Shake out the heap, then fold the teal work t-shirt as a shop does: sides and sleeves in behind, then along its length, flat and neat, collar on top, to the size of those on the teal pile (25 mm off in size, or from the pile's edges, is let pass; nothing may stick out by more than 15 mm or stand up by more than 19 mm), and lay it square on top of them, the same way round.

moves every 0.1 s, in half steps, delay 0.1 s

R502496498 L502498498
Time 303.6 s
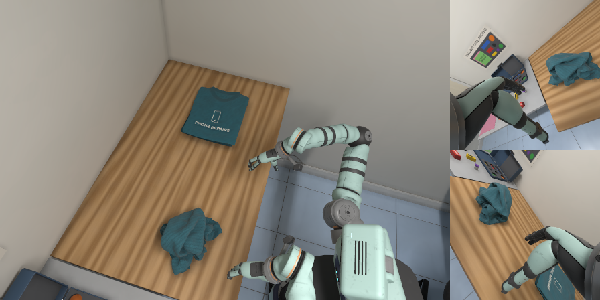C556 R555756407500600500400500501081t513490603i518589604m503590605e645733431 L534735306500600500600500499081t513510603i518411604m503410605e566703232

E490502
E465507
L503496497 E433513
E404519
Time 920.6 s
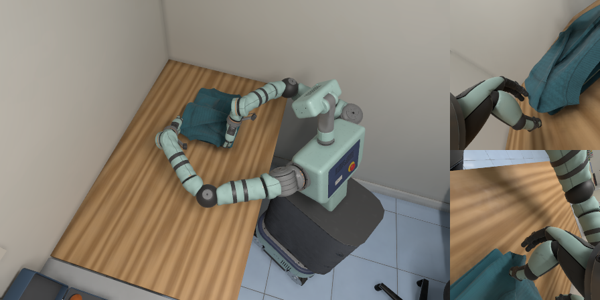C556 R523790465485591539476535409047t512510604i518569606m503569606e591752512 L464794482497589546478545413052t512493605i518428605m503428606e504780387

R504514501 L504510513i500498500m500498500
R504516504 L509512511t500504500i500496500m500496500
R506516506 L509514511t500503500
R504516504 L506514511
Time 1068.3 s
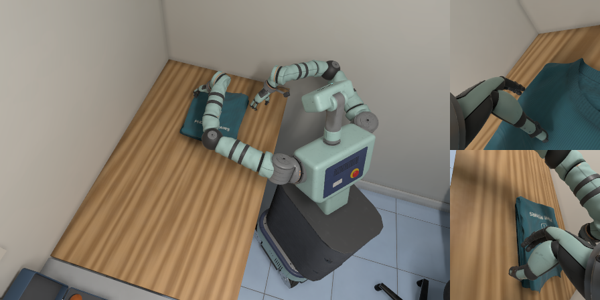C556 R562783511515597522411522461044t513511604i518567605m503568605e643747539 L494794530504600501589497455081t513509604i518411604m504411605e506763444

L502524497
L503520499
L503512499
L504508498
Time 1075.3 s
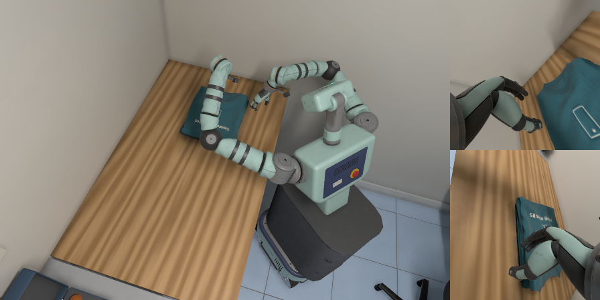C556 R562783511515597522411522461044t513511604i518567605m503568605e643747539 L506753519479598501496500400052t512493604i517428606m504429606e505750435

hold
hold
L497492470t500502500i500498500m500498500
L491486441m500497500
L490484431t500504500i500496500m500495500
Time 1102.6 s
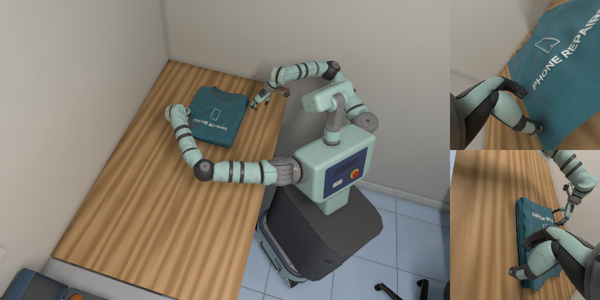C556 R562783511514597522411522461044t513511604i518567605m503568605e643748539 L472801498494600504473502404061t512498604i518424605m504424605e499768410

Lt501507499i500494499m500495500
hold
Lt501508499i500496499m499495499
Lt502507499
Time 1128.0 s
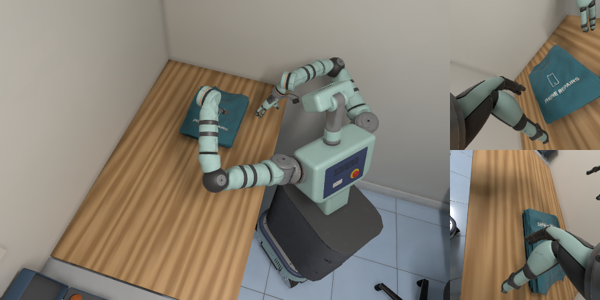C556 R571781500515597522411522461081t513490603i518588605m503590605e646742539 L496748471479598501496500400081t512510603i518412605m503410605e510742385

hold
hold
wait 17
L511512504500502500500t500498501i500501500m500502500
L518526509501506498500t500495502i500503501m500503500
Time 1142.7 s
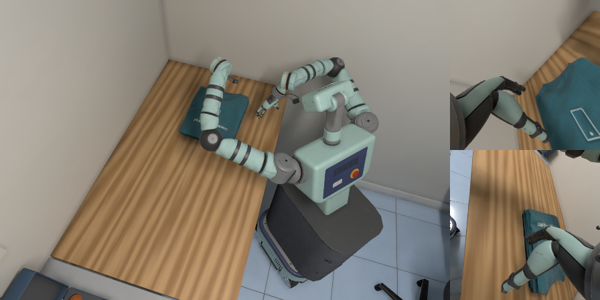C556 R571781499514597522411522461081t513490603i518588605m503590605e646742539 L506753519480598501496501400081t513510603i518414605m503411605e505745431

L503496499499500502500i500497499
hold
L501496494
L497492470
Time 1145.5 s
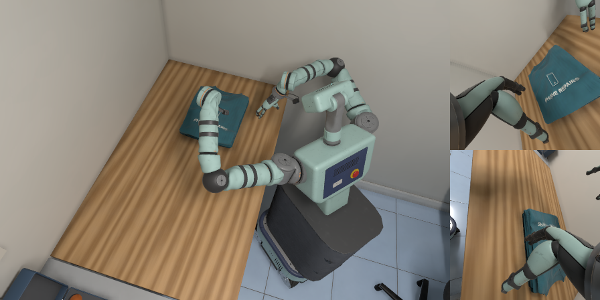C556 R571781500515597522411522461081t513490603i518588605m503590605e646742539 L496748471479598501496500400081t513510603i518412605m503411605e510742385

R506458482 L512488465499492497500
R507452481 L512488461499490497500
R506452482 L511490462499492497500
R506452482 L510490464499492497500
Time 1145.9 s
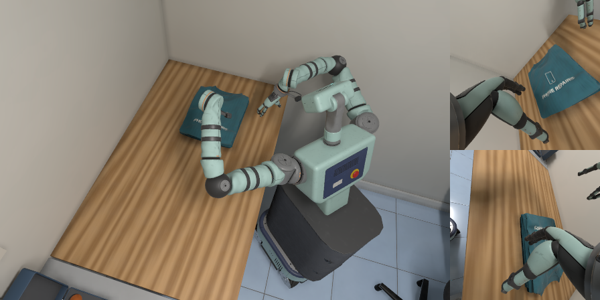C556 R571771496514597522411522461081t513490603i518588605m503590605e646736536 L498747463481598500502500400081t513510603i518412605m503411605e513742379

R505456484 L511490467499492497500
R503472490 L506492478501494498500
L505494491
hold
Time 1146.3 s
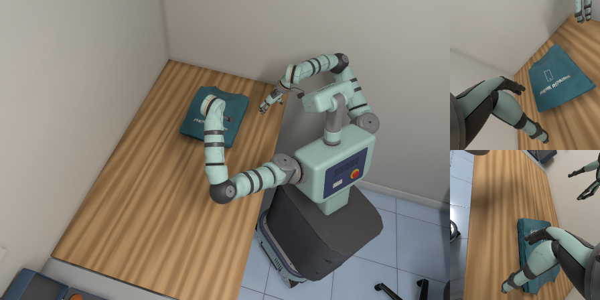C556 R572766494514597522411522461081t513490603i518588605m503590605e645732534 L499746458483598499506501400081t513510603i518412605m503411605e516741375

hold
hold
hold
R505496499
R505496499
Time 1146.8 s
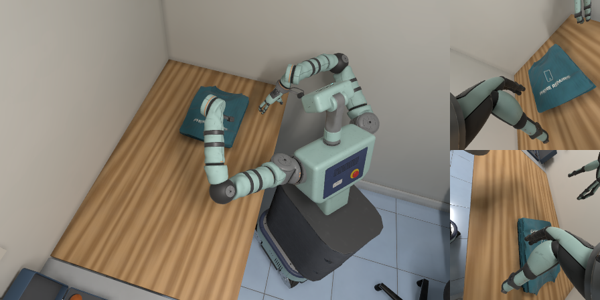C556 R572766494515597522411522461081t513490603i518588605m503590605e646732534 L499746458483598499506500400081t513510603i518412605m503411605e516741375

hold
hold
hold
hold
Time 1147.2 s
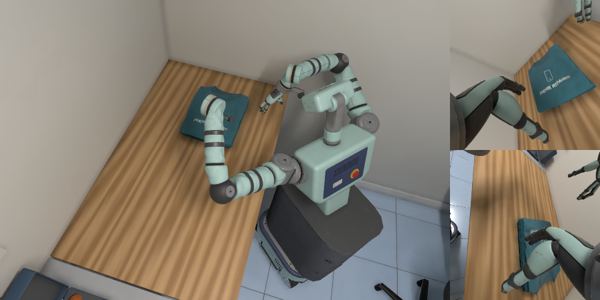C556 R572766494515597522411522461081t513490603i518588605m503590605e646732534 L499746458483598499506500400081t513510603i518412605m503411605e516741375

L503496499
hold
hold
hold
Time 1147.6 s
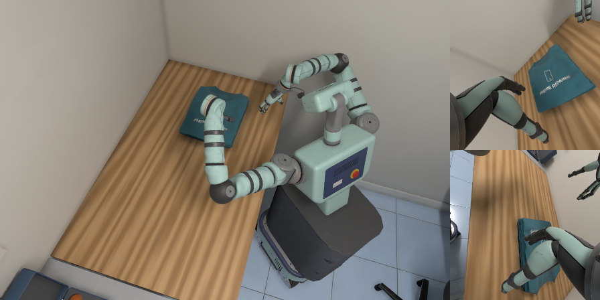C556 R572766494515597522411522461081t513490603i518588605m503590605e646732534 L499746458483598499506500400081t513510603i518412605m503411605e516741375

done
